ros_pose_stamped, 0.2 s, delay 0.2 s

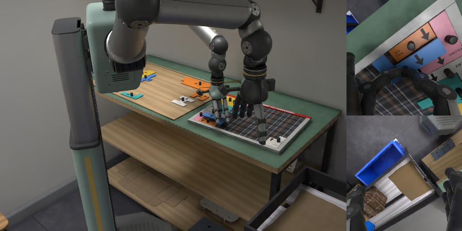R 383 -501 339, 0 0 -100, 0 100 0, 126, tips 0 -75 145, 23 74 147, 0 74 147, -23 74 147. L 467 77 60, -1 -6 -100, 2 100 -6, 7, tips 0 14 144, 23 -85 143, 0 -11 146, -23 -84 143. Base. Camera 13 -1349 873, 15 86 -48, 98 -20 -5
right_pose: {position: {x: 0.3825, y: -0.5006, z: 0.3388}, orientation: {x: 0.000, y: -1.000, z: -0.001, w: 0.001}}
right_gripper: {position: 0.1261}
right_thumb: {thumb_x: 0.0000, thumb_y: -0.0753, thumb_z: 0.1451}
right_index: {index_x: 0.0230, index_y: 0.0737, index_z: 0.1467}
right_middle: {middle_x: 0.0000, middle_y: 0.0737, middle_z: 0.1467}
right_ring: {ring_x: -0.0230, ring_y: 0.0737, ring_z: 0.1467}
left_pose: {position: {x: 0.4665, y: 0.0773, z: 0.0605}, orientation: {x: -0.010, y: -1.000, z: 0.029, w: 0.005}}
left_gripper: {position: 0.0070}
left_thumb: {thumb_x: 0.0000, thumb_y: 0.0141, thumb_z: 0.1438}
left_index: {index_x: 0.0230, index_y: -0.0849, index_z: 0.1425}
left_middle: {middle_x: 0.0000, middle_y: -0.0106, middle_z: 0.1461}
left_ring: {ring_x: -0.0230, ring_y: -0.0836, ring_z: 0.1433}
base: {forward: 0.0000, left: 0.0000, turn_left: 0.000}

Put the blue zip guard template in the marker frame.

right_pose: {position: {x: 0.3824, y: -0.5006, z: 0.3388}, orientation: {x: 0.000, y: -1.000, z: 0.000, w: 0.001}}
right_index: {index_x: 0.0230, index_y: 0.0736, index_z: 0.1468}
right_middle: {middle_x: 0.0000, middle_y: 0.0736, middle_z: 0.1468}
right_ring: {ring_x: -0.0230, ring_y: 0.0736, ring_z: 0.1468}
left_pose: {position: {x: 0.4662, y: 0.0771, z: 0.0513}, orientation: {x: -0.010, y: -1.000, z: 0.030, w: 0.003}}
left_gripper: {position: 0.0000}
left_thumb: {thumb_x: 0.0000, thumb_y: -0.0063, thumb_z: 0.1334}
left_index: {index_x: 0.0230, index_y: -0.0848, index_z: 0.1426}
left_middle: {middle_x: 0.0000, middle_y: 0.0224, middle_z: 0.1262}
left_ring: {ring_x: -0.0230, ring_y: -0.0892, ring_z: 0.1398}
base: {forward: -0.0001, left: 0.0001, turn_left: 0.000}
